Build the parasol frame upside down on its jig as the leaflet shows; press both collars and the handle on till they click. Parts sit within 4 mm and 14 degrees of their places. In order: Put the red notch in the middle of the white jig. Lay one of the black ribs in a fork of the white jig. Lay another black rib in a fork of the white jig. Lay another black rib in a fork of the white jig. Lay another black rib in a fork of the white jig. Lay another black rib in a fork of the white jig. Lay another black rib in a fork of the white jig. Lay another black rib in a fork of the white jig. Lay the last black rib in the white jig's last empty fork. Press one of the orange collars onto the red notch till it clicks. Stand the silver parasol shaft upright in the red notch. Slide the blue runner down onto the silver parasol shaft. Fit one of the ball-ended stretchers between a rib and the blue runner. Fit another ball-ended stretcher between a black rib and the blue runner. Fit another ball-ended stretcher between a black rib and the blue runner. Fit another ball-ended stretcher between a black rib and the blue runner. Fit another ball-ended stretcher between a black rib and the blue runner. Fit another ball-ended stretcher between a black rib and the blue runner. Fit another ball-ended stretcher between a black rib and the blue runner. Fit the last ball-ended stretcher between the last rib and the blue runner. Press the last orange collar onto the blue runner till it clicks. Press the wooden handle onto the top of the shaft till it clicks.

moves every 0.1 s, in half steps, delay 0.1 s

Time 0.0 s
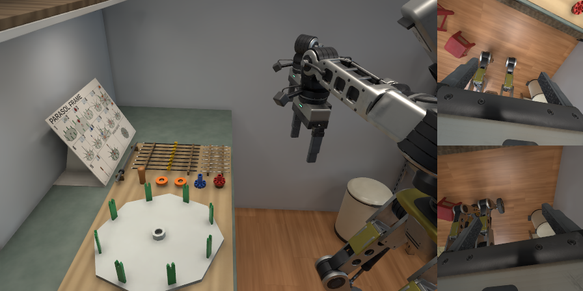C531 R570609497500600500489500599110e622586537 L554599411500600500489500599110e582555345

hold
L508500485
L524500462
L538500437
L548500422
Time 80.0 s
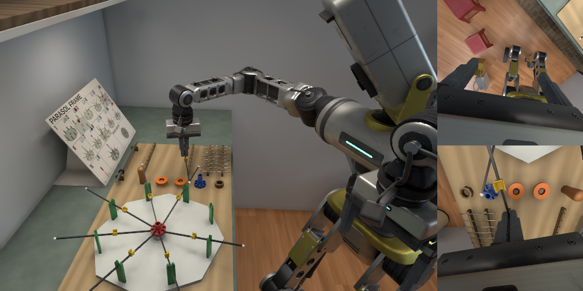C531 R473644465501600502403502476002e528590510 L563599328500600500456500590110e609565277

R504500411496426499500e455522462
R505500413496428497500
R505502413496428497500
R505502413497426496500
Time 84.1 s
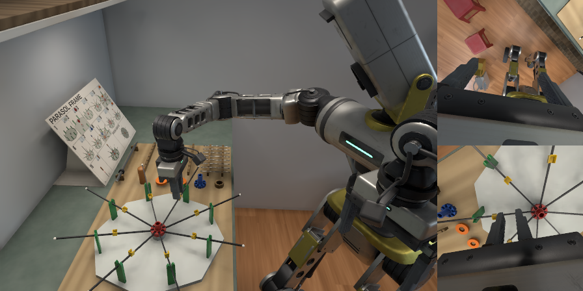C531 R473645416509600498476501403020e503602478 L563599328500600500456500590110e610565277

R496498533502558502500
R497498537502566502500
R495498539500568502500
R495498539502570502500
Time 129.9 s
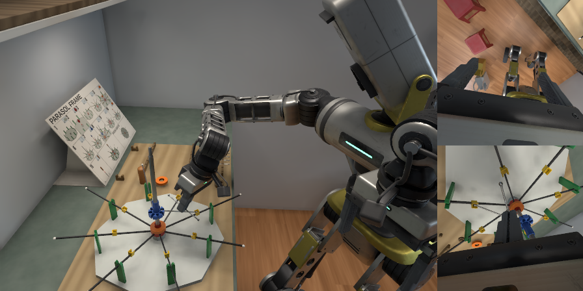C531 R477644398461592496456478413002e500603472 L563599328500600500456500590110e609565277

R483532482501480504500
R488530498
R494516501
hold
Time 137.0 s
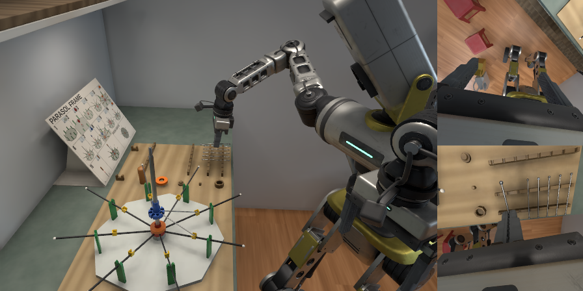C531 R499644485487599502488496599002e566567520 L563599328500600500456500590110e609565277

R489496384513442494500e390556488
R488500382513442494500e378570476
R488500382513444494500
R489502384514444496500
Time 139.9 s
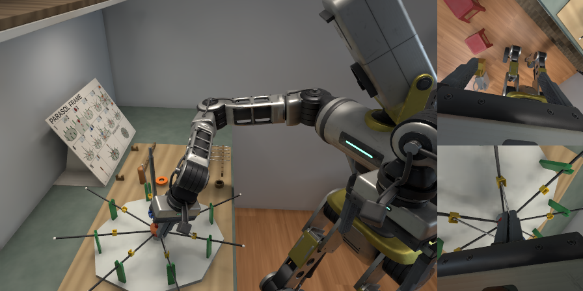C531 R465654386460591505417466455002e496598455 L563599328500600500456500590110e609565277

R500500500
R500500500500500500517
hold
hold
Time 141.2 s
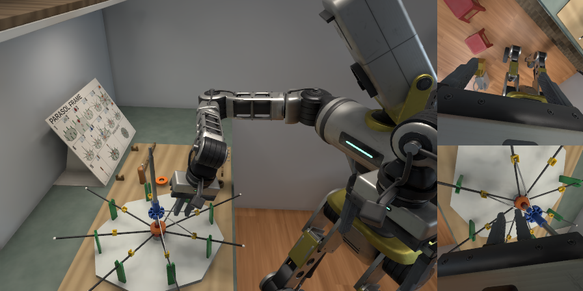C531 R480642396466594509408469478019e496594461 L563599328500600500456500590110e609565277

R558506605489556489500e531504595
R537506612487556492500
R519504616487558494500
R508504618485556494500
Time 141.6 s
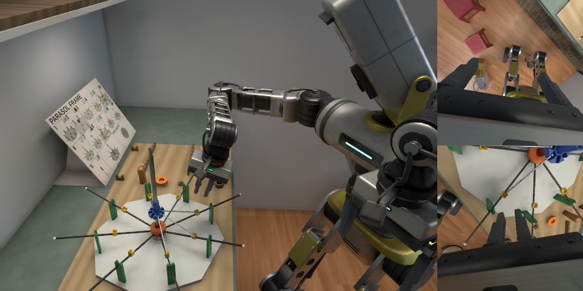C531 R490643419476596512405474520019e503595481 L563599328500600500456500590110e609565277

R501504617485554496500
R499502617485554496500
R501502615485554496500
R501504615486554498500
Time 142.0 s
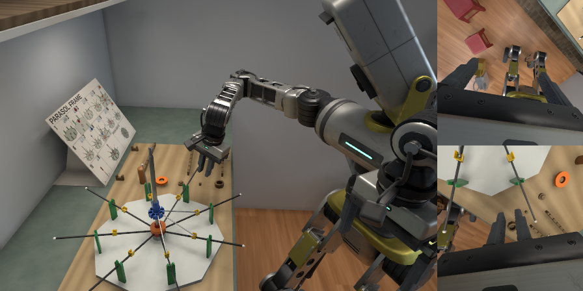C531 R490643444484598509421482559019e521591505 L563599328500600500456500590110e609565277

R505506614486554500500
R511508616486554502500
R519510614486554504500
R525514612489554508500
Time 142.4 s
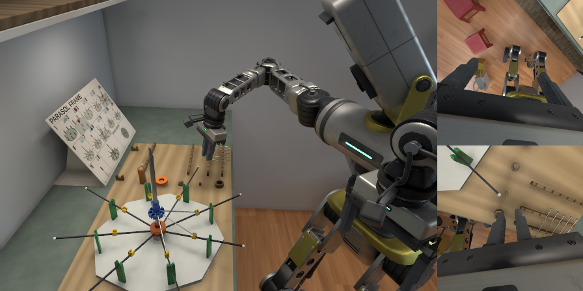C531 R492645469486599504451490587019e545583519 L563599328500600500456500590110e609565277

R527518609489554508500e611476516
R526524607489552508500
R525536600489548508500
R520558572493534505500
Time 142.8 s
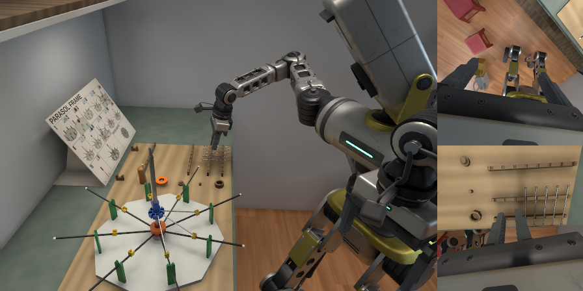C531 R498649492481598501489497599019e569577522 L563599328500600500457500590110e609565277

R511574541496518503500
R504570516498508502500
R501552504e484512502
R500526500
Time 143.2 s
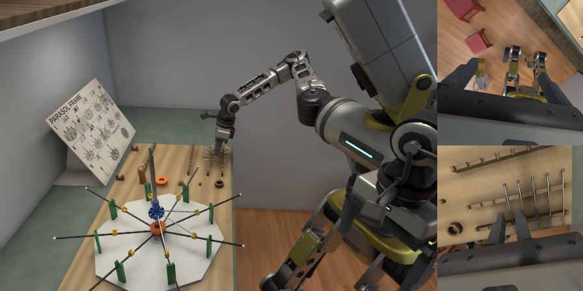C531 R500664500479598501502500600019e572577522 L562599328500600500456500590110e609565277

hold
hold
R502514500
R502528500
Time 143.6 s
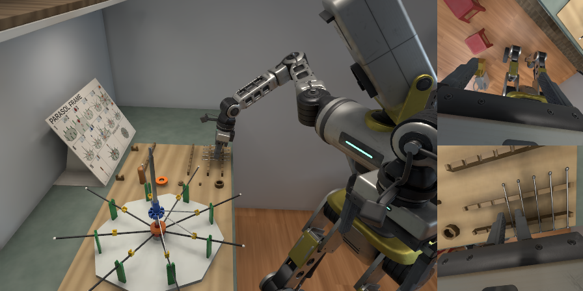C531 R500666500479598501502500600019e571578522 L563599328500600500456500590110e609565277

R500530500
R502524498
R502514498
R502506500500500500481
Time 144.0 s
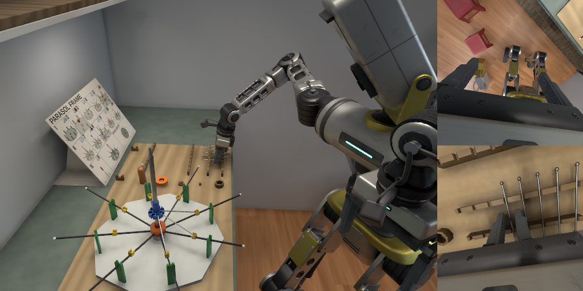C531 R500672500479598501502500600019e568579522 L563599328500600500456500590110e609565277

hold
hold
hold
R500496500
R498472500
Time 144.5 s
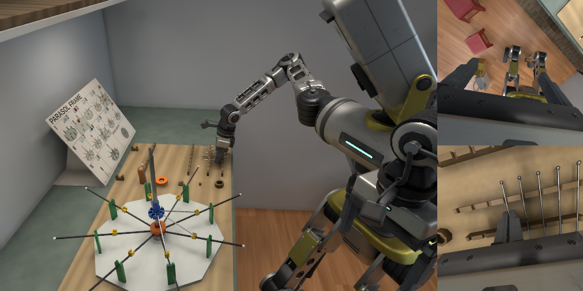C531 R500672500479598501502500600002e568579522 L563599328500600500456500590110e609565277

R498444500
R500416500e538490497
R499398494500498498500e540492497
R494400469504492497500e518494500
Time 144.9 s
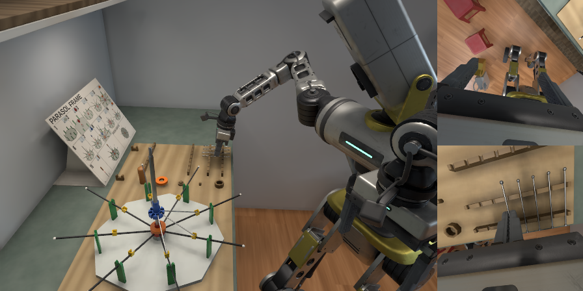C531 R500661500479598501502500600002e573577522 L563599328500600500456500590110e609565277

R492416439508484497500
R488448411512476496500
R486480391514472496500
R485496383514470496500
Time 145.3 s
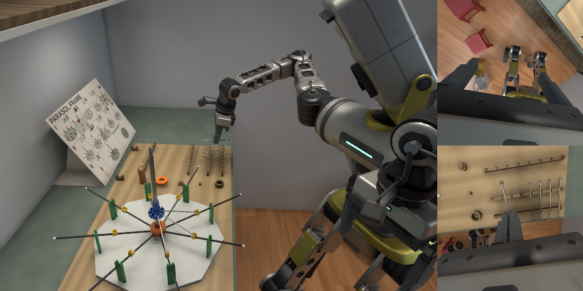C531 R499643489480598504491494599002e571576522 L563599328500600500456500590110e609565277

R484500381514470496500
R485500383514470496500
R485500383514470496500
R485500383514470496500
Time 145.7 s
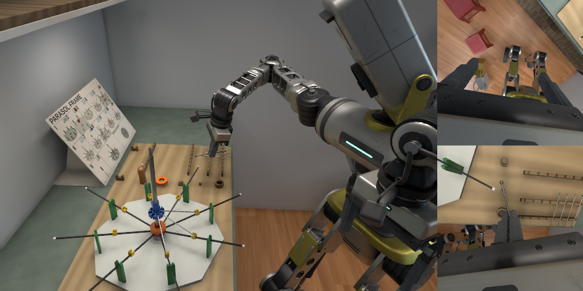C531 R495643463482598510469485594002e544582518 L563599328500600500456500590110e609565277

R485500383514470496500e367550409
R485498383514470496500e379538393
R485498383514470496500
R485500383514468496500
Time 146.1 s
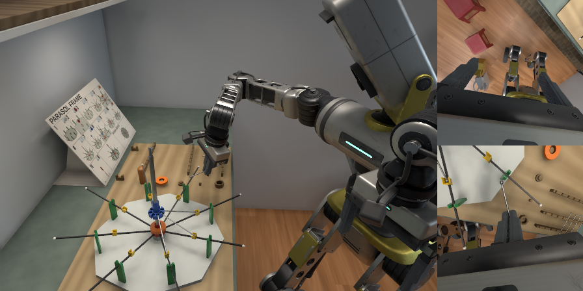C531 R492643438482597516449476583002e516593500 L563599328500600500456500590110e609565277

R482500381514468496500e424494371
R475500384514470498500e439458371
R463498388512470500500e455458375
R451500391512468502500e470476383
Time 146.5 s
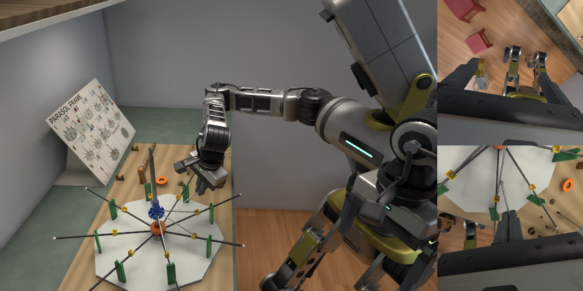C531 R488642413480595523431470566002e499592473 L562599328500600500457500590110e609564277

R442502397513468504500
R428500413513468504500
R418500432511470505500
R420502458509474505500
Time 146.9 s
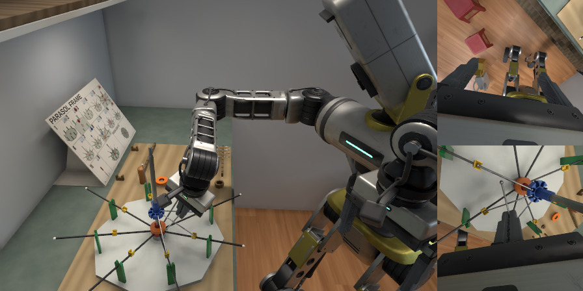C531 R475642392473592528419462545002e495588449 L563599328500600500456500590110e609565277

R426504477507478505500
R426508490507480505500
R427516496507480505500
R452530504504486503500
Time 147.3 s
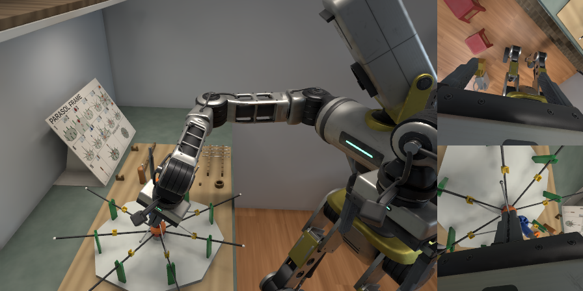C531 R459643385465589529414457528002e495588439 L563599328500600500456500590110e609565277

R481538513e498510502
R497528510
hold
hold
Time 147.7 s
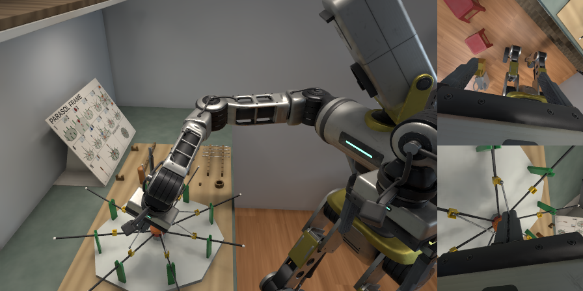C531 R453649386462588528413455521002e495589439 L563599328500600500456500590110e609565277

hold
R501510504
R501520508
R501524506
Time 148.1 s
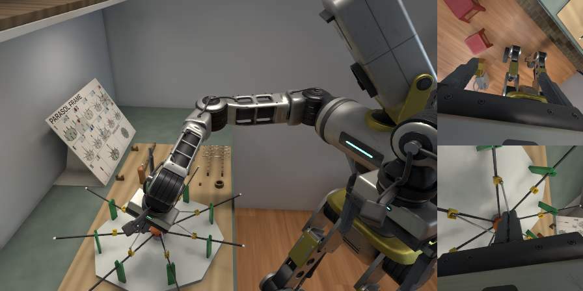C531 R453650387462588528413456522002e495590439 L563599328500600500456500590110e609565277

R498520502
R500512500
hold
hold
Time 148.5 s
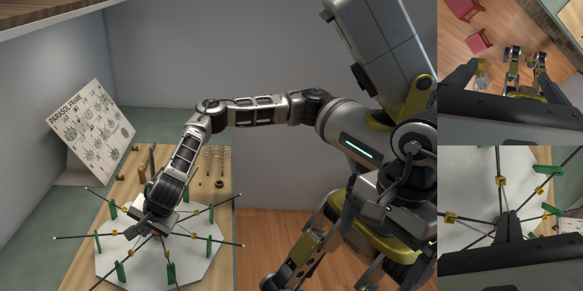C531 R453654387462588528413456522002e495592440 L563599328500600500456500590110e609565277

hold
R500500500502500500517
hold
hold
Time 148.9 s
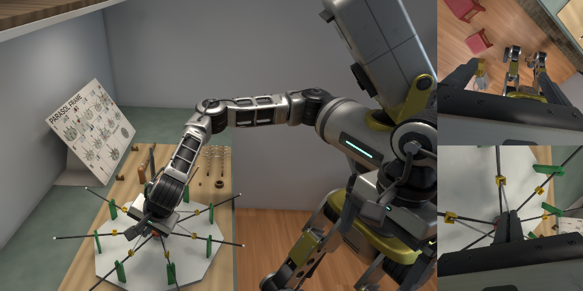C531 R453654387462588529413455521017e495592439 L563599328500600500456500590110e609565277

hold
R503486496
R508462487
R528446484498504498500
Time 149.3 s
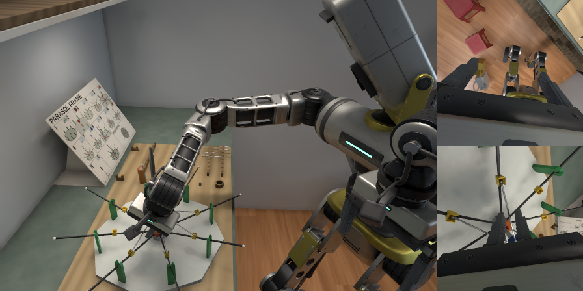C531 R453652387462588529413455521019e495592439 L562599328500600500456500590110e609565277

R553446489494510497500
R564462500494512497500
R564482510494514499500
R566498526492518497500e497498537
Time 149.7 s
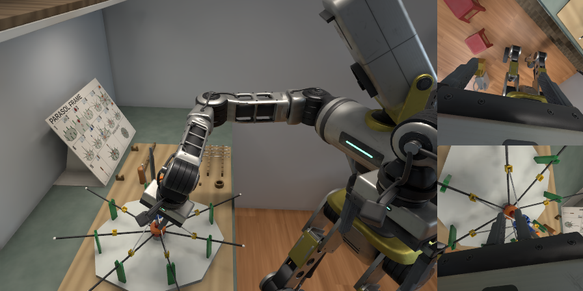C531 R464642385465590528414458529019e495588441 L563599328500600500456500590110e609565277

R573504547487524496500
R574502571485528496500
R569502592485530496500
R556502604485530496500
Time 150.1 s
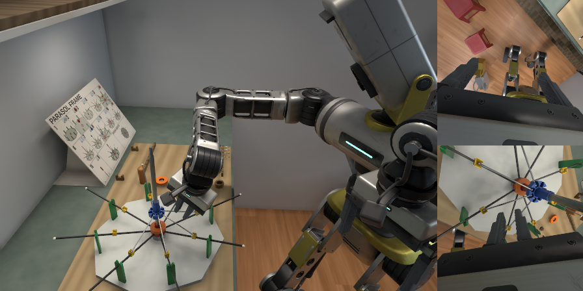C531 R480642397471593524420463547019e495588453 L563599328500600500456500590110e609565277

R545502611486530498500
R531502615484530500500
R519502616484530500500
R510504620486530500500
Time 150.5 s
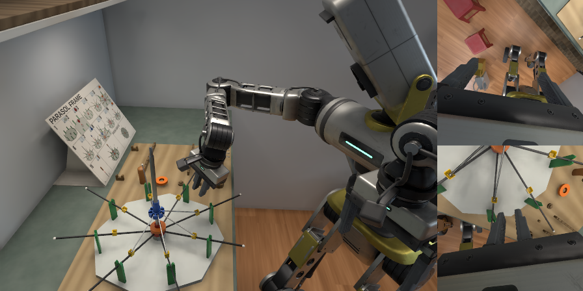C531 R488642421476595518433470568019e501590479 L563599328500600500456500590110e610565277

R504504619486530502500
R504504619484530502500
R504502619484528502500
R506504618486528502500
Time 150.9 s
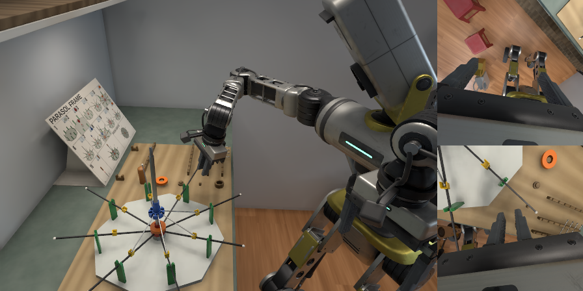C531 R489643446478597512450478584019e521589505 L563599328500600500456500590110e610565277

R509506616486530504500
R515510615485530506500e634488553
R521512616487530508500
R525514616487530508500
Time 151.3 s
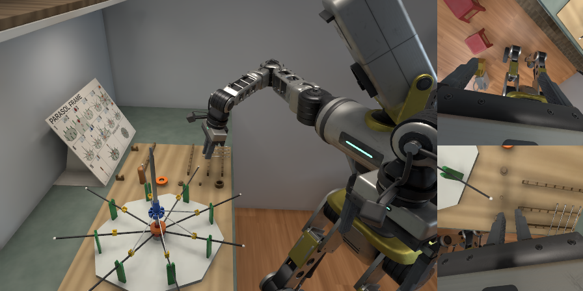C531 R492645471477597506470487595019e549585520 L563599328500600500457500590110e609565277

R527516615487528508500
R527518611487528510500e613498497
R527524611489528510500e598508491
R522542592491524507500
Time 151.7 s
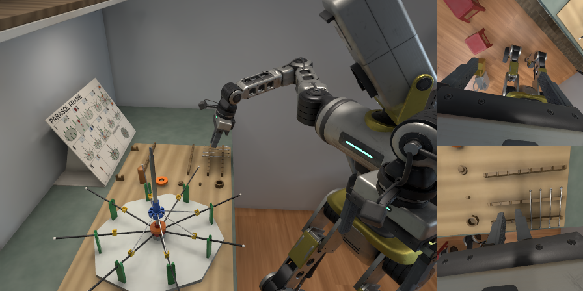C531 R498649496472596502492495600019e576583522 L563599328500600500456500590110e609565277

R514568559492516503500
R506576529496508503500
R501562510
R502540502e490512503
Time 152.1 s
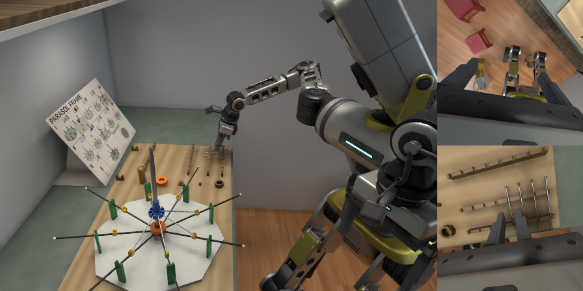C531 R500662507469595500502500600019e584585521 L562599328500600500456500590110e610565277

hold
hold
hold
hold
R500514500
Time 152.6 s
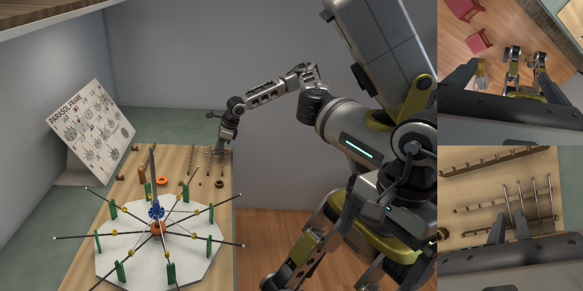C531 R500666507469595501502500600019e583587522 L563599328500600500456500590110e609565277

R502528500
R502532498
R502526500
R500514500
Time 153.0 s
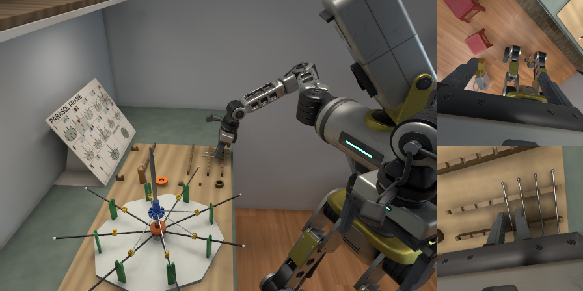C531 R501670507469595501502500600019e581587522 L563599328500600500456500590110e609565277

R500504500500500500481
hold
hold
hold
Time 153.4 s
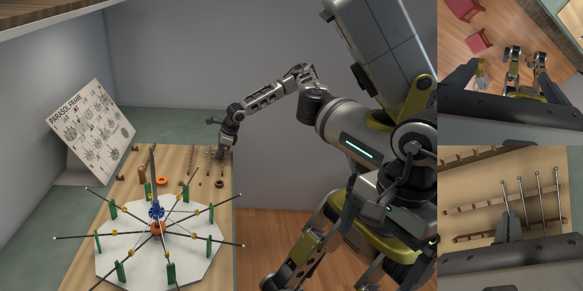C531 R501672507469595501502500600002e580587522 L563599328500600500456500590110e609565277

R500496500
R500472500
R500442500e520492497
R498410500e527488494 Le500500500
R493394493498500498500e520486495 Le500502500
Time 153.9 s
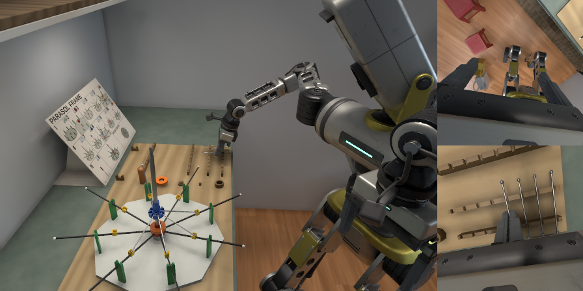C531 R501666507469595501502500600002e583586522 L562599328500600500457500590110e609565277

R478400469493498495500e488490502
R456418441489496493500e447496509
R439452417485494490500e411506512
R429480403480494488500
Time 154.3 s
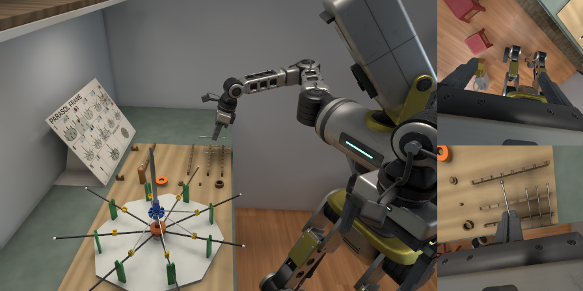C531 R496645501471596496500504600002e581584522 L563599328500600500456500590110e609565277

R426496397480494488500
R426496395480494488500
R428496397480494488500
R426496397478494489500
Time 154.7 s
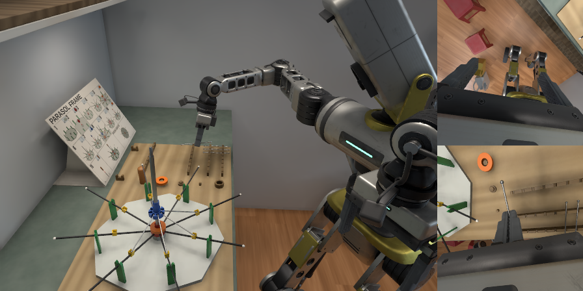C531 R480642479481596482497518598002e555585521 L563599328500600500456500590110e609565277

R426496397479494491500
R426496397481494490500
R428496397481494490500
R428496397480494488500
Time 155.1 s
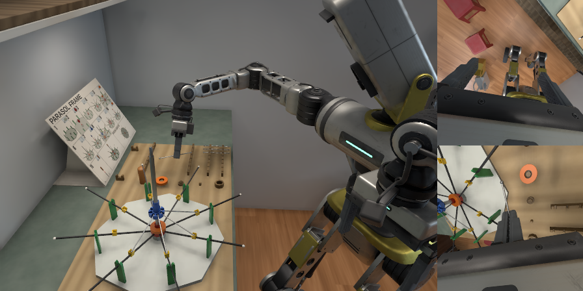C531 R464642457490594466495533594002e532587513 L563599328500600500456500590110e609565277

R428496397478494489500
R432496396479494491500e418508416
R445498390481494490500e428508411
R458498382480494488500e435508406
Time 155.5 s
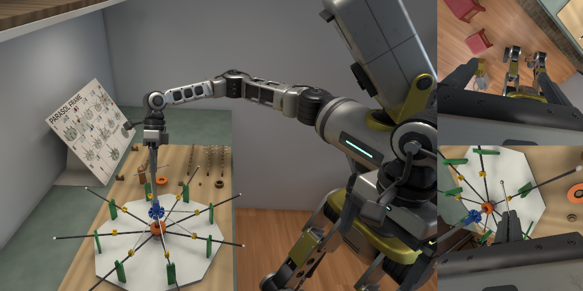C531 R451641437499589454494546588002e512589496 L563599328500600500456500590110e609565277

R478504378482494486500
R492506376482494486500
R502512381482494486500
R506522396484496488500
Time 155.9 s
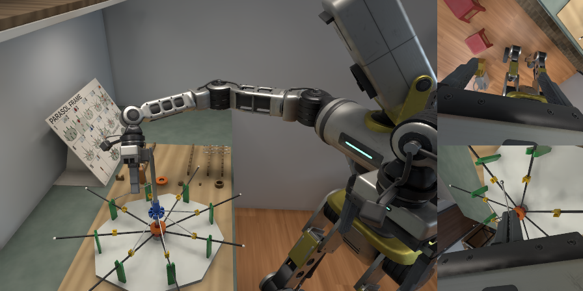C531 R444641408512580441496560580002e500592475 L563599328500600500456500590110e609565277

R510532438491498493500
R513536478
R510524499
R504510501
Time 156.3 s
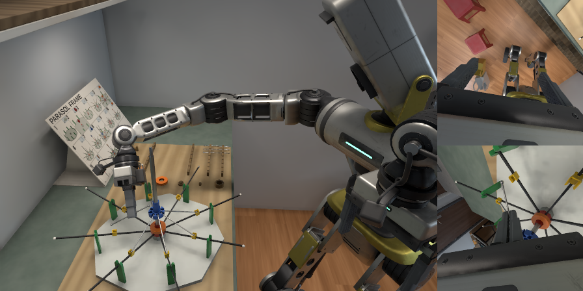C531 R446647393518574435498566575002e497598465 L563599328500600500456500590110e609565277

hold
hold
R501508504500498500500
R501518504500496500500
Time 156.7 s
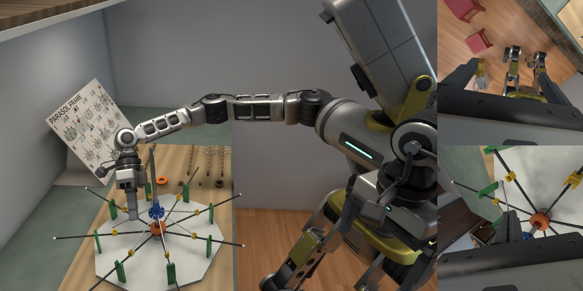C531 R446649393518574435497566575002e498598466 L563599328500600500456500590110e609565277

R500524502
R498520502
R498512500
R500504500
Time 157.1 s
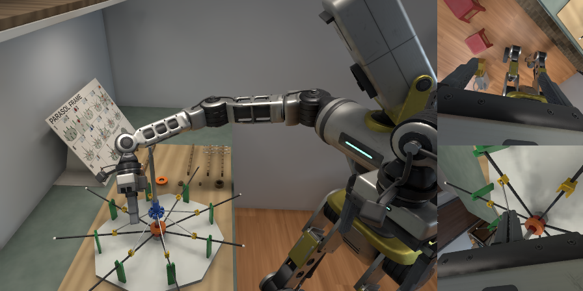C531 R446653394519574436496566575002e498600464 L563599328500600500456500590110e609565277

hold
hold
hold
R500500500500500498517
